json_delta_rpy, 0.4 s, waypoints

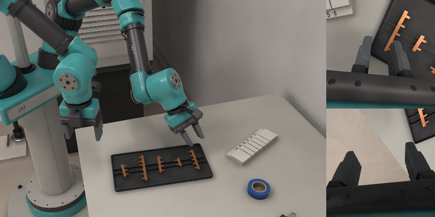R 612 -253 147, 0 1 -100, 87 49 1, 74. L 829 -18 76, 52 8 -85, -43 -84 -34, 30. Camera 1265 -772 798, -48 66 -58, 81 59 0

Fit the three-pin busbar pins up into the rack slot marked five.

{"right": {"position": {"x": 34.1, "y": 17.6, "z": -38.5}, "rotation": {"roll": 0.6, "pitch": 0.2, "yaw": -33.3}}, "left": {"position": {"x": 23.4, "y": 39.9, "z": 11.2}, "rotation": {"roll": -17.0, "pitch": 6.7, "yaw": 0.8}}}
